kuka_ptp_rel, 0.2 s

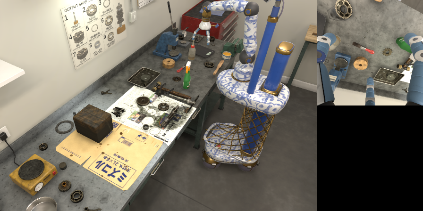R joints -32 3 -37 105 2 73 -91, 429 -23 318, 0 0 -100, 8 100 0, 138, tips 0 -77 147, 67 39 147, -67 39 147. Torso joints 584. Base. Camera -334 1708 1248, 42 -62 -66, -82 -57 1

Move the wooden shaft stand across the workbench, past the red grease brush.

PTP_REL {A1 2.24, A2 8.93, A3 0.02, A4 -4.45, A5 5.89, A6 -2.38, A7 2.51}
GRIP(127.5)
SET_thumb({thumb_x 0.0, thumb_y 5.6, thumb_z 1.7})
SET_index({index_x -7.8, index_y -5.0, index_z 2.3})
SET_middle({middle_x 7.8, middle_y -5.1, middle_z 2.3})
